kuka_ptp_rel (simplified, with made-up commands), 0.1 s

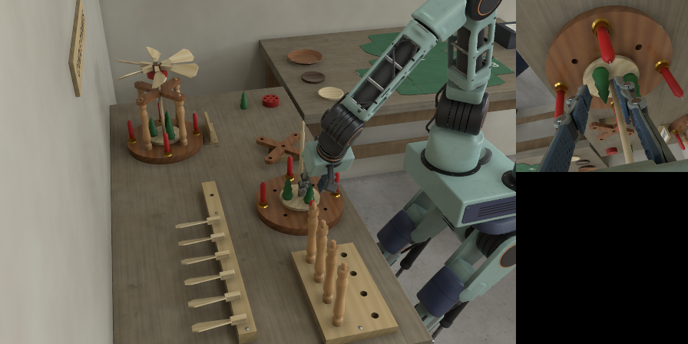R joints -47 20 -32 121 -22 51 121, 405 -3 96, 0 -48 -88, 100 1 0, 37. Torso joints 297. Base. Camera 823 1000 900, -22 -79 -58, -96 27 -1

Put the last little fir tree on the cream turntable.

PTP_REL {A1 -0.77, A2 -2.47, A3 -0.09, A4 -1.56, A5 -0.38, A6 3.91, A7 -0.47}
GRIP(45.5)
